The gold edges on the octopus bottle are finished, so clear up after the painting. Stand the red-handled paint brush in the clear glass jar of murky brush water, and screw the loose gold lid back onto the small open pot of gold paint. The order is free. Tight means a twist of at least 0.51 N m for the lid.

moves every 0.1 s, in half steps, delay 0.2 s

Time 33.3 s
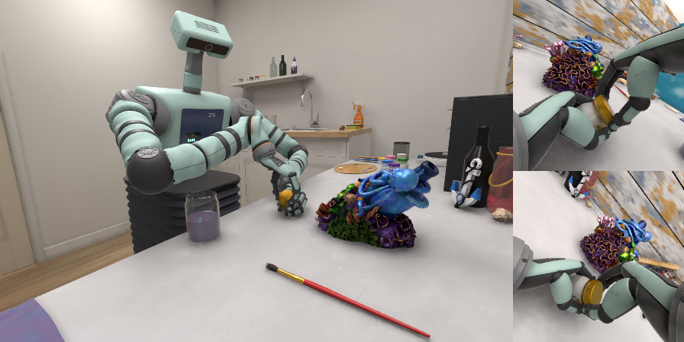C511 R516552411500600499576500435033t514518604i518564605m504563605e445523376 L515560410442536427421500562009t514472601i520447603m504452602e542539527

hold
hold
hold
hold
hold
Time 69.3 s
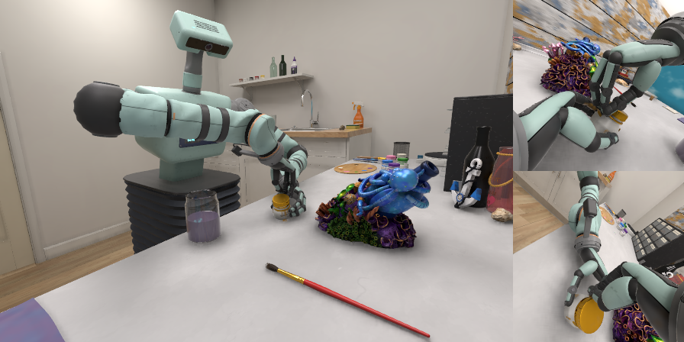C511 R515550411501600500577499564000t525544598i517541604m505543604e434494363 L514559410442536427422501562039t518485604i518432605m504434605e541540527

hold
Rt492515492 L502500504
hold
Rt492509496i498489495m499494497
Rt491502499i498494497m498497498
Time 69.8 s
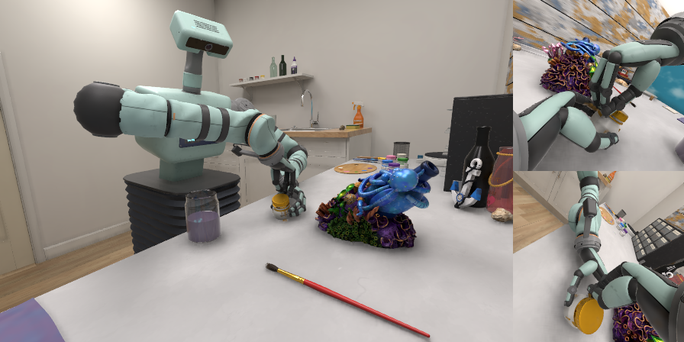C511 R515550411501600500577499564000t525545598i518541604m505542604e434494363 L514559410442536427422501562039t518485604i518433605m504434605e541540527

Rt489495502i497499501m498499500
Rt487491502i496503501m499500500
hold
hold
Rt493501500i500496499m500496498
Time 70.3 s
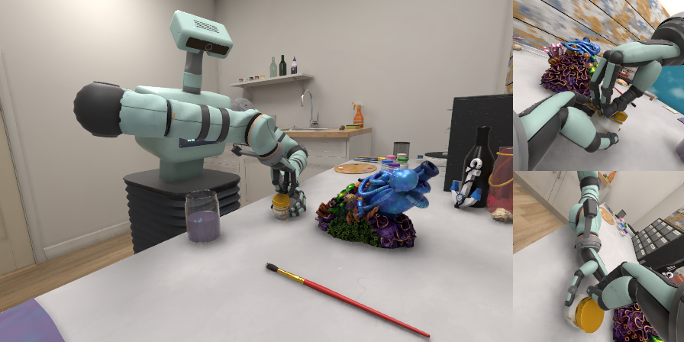C511 R515550411501600500577499564000t523541600i516542605m503545606e434494363 L514559410442536427422501562039t518485604i518432605m504434605e541539527

Rt494512495i500489495m500492496
R499496499t495519490i499483490m501489494
R500482500i500483490
R499472501t496514493i501485492m501492495
R496470502t493503499i499496497m499499498
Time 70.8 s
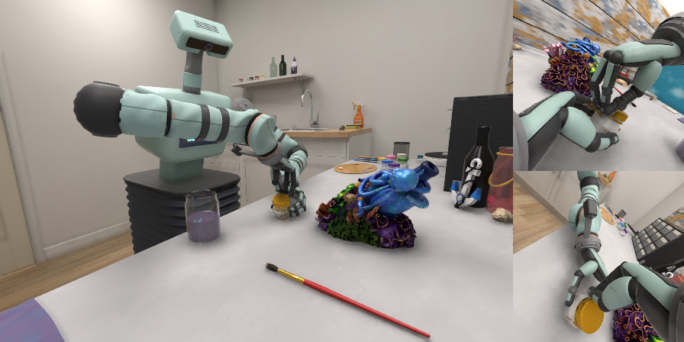C511 R515550411501600500577499564000t523544598i515541604m503543605e434493363 L514559410442536427422501562039t518485604i518432605m504434605e541539527

R496476499500496500500t490491505i500505500m499506501 Lt499469490i499524495m500513498
R497488500500488500500t489477506i501517502m499517503 L500498503t498481496i500515498m500507499
R499496499500482500500t489473506i501520502m499518503 L500498503t497499500i500502500m500499500
R499498499500474500500t491469504i500523502m499519501 L500496503t496508500i500495500m500494500
R496498499500470500500t495476501i500521500m500518501 Lt497509500i500494500
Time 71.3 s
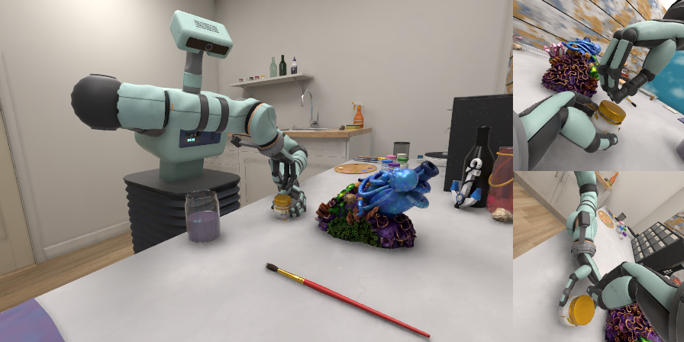C511 R515544411501600500574500567000t524541600i517544603m504546604e434491363 L514559410442535426422501562040t516485604i518433605m503433606e541540528

R496498499500468500500t497483500i500515500m500517500 Lt498508500i500494500m500495500
R497498497500468500500 Lt499504500i500498500m500498500
R499498499500468500500t499496500m500506500 Lt500501500
R497500497499470501500 L499498501t500499500i500501500
R497500497499470501500
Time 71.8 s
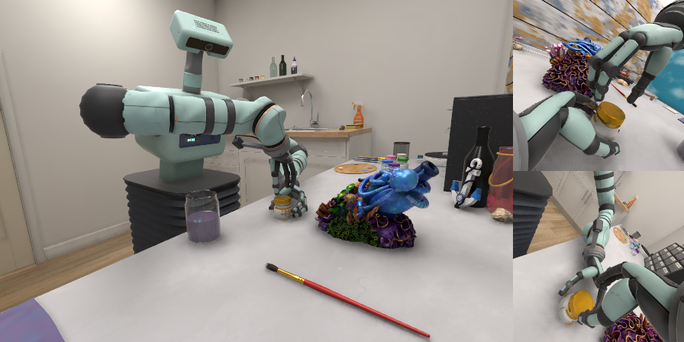C511 R515544410501600500553499585055t513505604i518573605m503573605e436494364 L515559410442535426422501562056t512495605i518426606m503427606e541540528

R499498499500474500500
R497498500500480500500
R497498500500488500500
hold
hold
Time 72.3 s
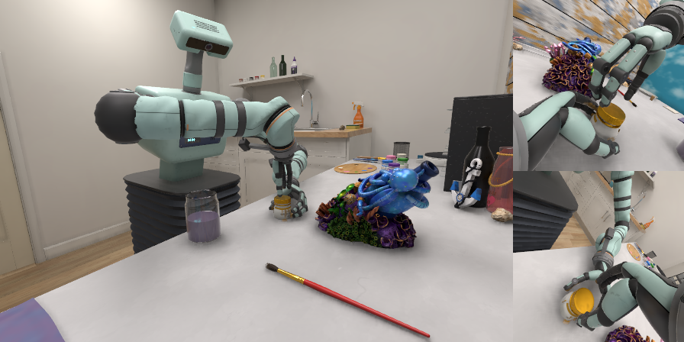C511 R514545409500600500529500596058t512504605i518574605m503575605e440497366 L515559410442535426422501562055t512494605i518427606m503427606e541540528

hold
hold
hold
hold
hold
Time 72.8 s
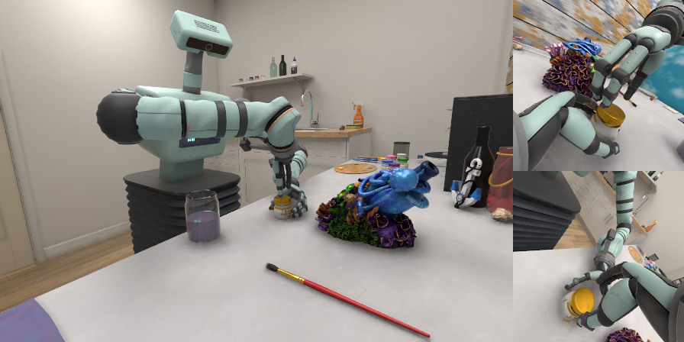C511 R514545409501600500527499596058t512504605i518574605m503575605e441497366 L515559410442535426422501562055t512494605i518427606m503427606e541540528

hold
hold
hold
hold
hold
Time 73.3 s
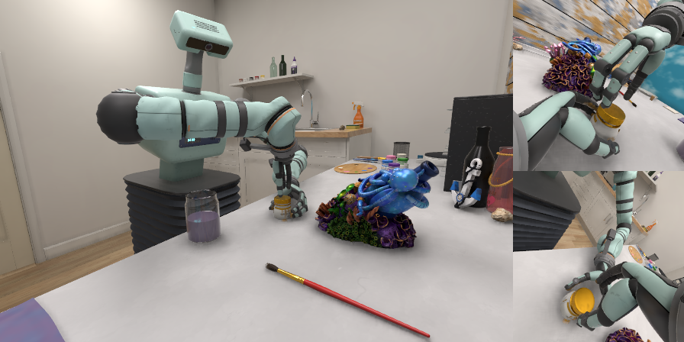C511 R514545409501600500527500596058t512504605i518574605m503575605e441497366 L515559410442535426422501562055t512494605i518427606m503427606e541540528

hold
hold
hold
hold
hold
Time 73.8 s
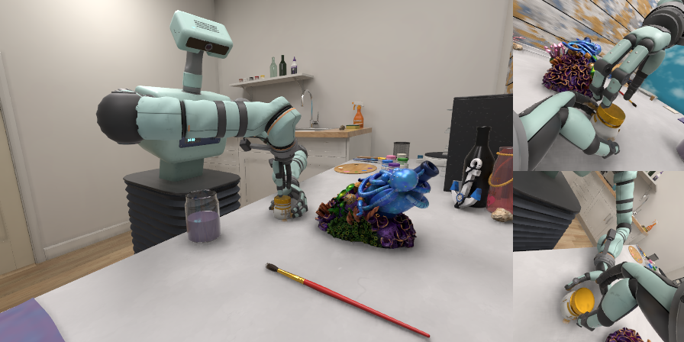C511 R514545409500600500527500596058t512504605i518574605m503575605e441497366 L515559410442535426422501562055t512494605i518427606m503427606e541540528

hold
hold
hold
R497504500499500501500
R497512500 L499498499501498501500t500498500i500502500m500503500
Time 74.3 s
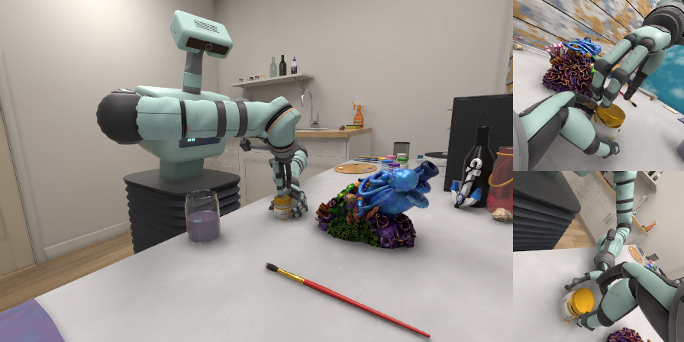C511 R514545409500600500527500596058t512504605i518574605m503575605e441497366 L515559410442535426422501562055t512494605i518427606m503427606e541540528

R496518502 Lt500496500i500504500m500505500
R496520502t500501500 Li500504500m500505500
R496518502t501507500i500496500m500498500 L497498500t500496500i500504500m500505500
R497514500t500502500i500499500 L499500501t500496500i500505500m500506500
R497506500t500508500i500495500m500497500 L499500501t500496500i500505500m500506500
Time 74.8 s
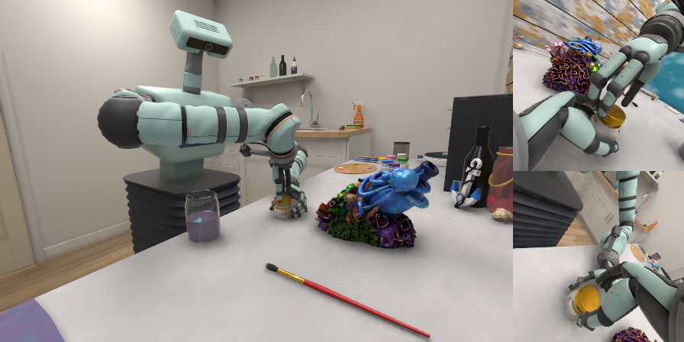C511 R514548409500600500527500596058t512504605i518574605m503575605e441499366 L515559410443536426421500561050t513492605i518430606m503430606e541540527

R497502500t500498500i500501500m500499500 L499500501t500501500i500505500m500500499
Ri500501500 Lt500493499m500502499
R499498501 Lt501480497i499511498m500506498
Lt502468492i499518496m500511498
L499498501t502467491i499520495m500512497
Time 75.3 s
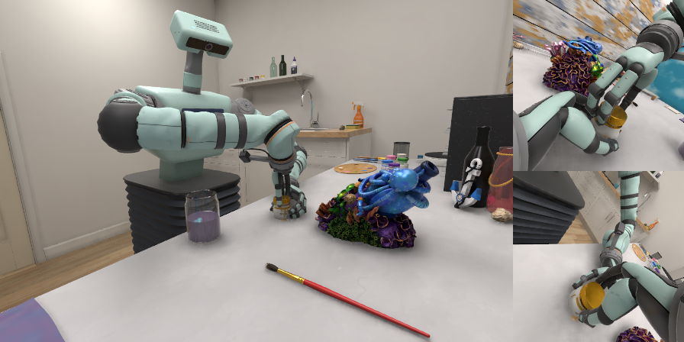C511 R514551409500600500527500596051t513508605i518572605m503572605e440501366 L515560410443536426421500561044t513491605i518435606m503434605e541540528

Lt502466490i499522494m501513497
Lm501514496
Li500523493
Lt502465489m500515496
hold
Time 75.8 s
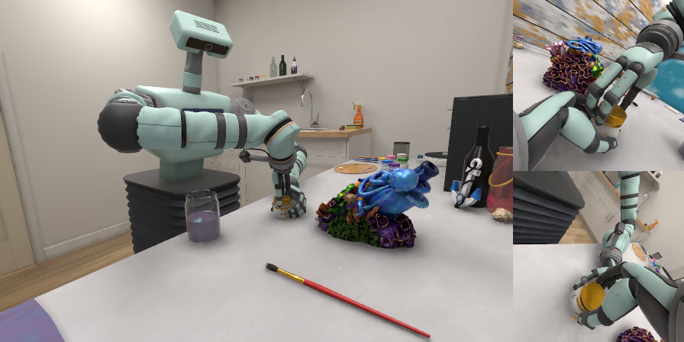C511 R514551409500600500527500596054t513506605i518573605m503572605e440501366 L515560410443536426421500561040t513488605i517435605m504435605e541540528

Rt500503500i500497500m500497500
R497496503t500505500i500495500m500495500
R497496503500504500500m500495500
R497498503500516500500t500504500i500495500m500495500
R497498503500526500500t500504500i500495500m500495500e487490494
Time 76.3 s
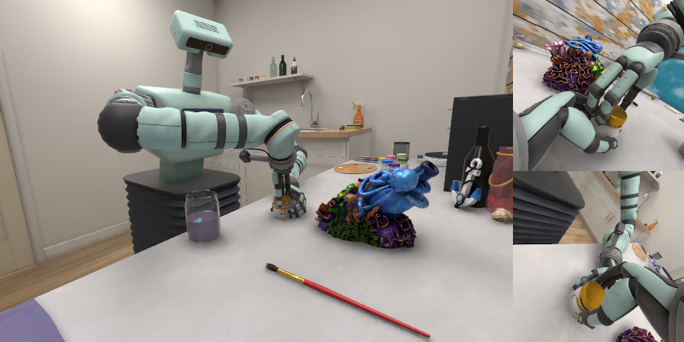C511 R514551409500600500527500596049t513508605i518570605m504570605e440501366 L515560410443536426421500561040t513488605i519436605m503436605e541540528

R499496501500530500500t500504500i500495500m500495500 Li498523494m500515496
R499496501500532500500t500504500i501500500m500495500
R499498501500534500500t500504500i500501500m500501500
R499496501499534499500t501507499i500495499m500498499
R499496501499532499500t502519496i499486498m500493498
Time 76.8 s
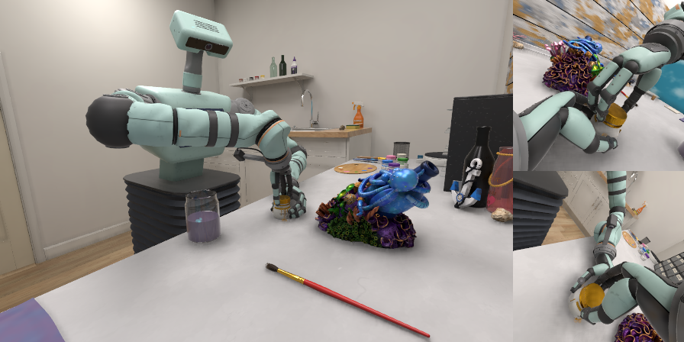C511 R513551410499600500549500587039t512513605i518565606m504564606e436498365 L515560410443536426421500561040t513488605i518436605m503436605e541540527

R499496501501528499500t504529491i499479495m500488496
R499496501501518499500t505531490i499479494m500487496
Rt507532489i499478494m500486496
Rt508532489
Rt509532489
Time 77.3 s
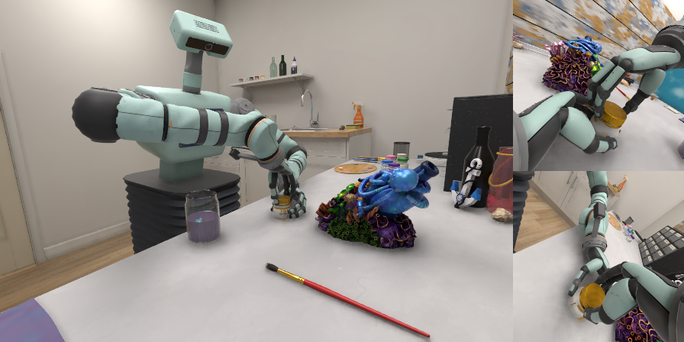C511 R514551410500600500570500572035t509516604i519563605m503563605e433496363 L514560410442535426421500562040t513488605i517436605m503436606e541540528

hold
hold
hold
Rt510532489
hold
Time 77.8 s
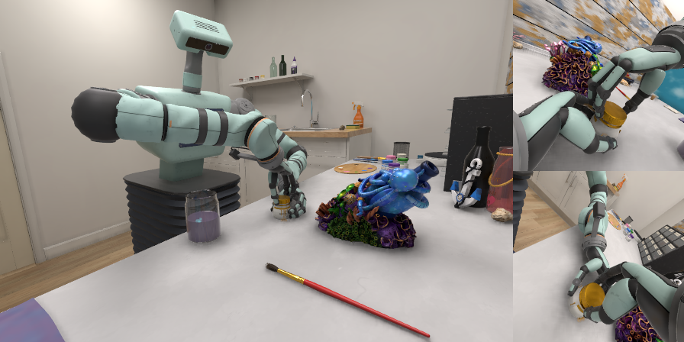C511 R514551409500600500570500572034t509516604i519563605m503563605e433496363 L514560410442535426421500562040t513488605i517436605m503436606e541540528

hold
hold
Rt508526492i498482495m501490497
Rt503510498i499493499m500496499
Rt500499500i500501500m500501500
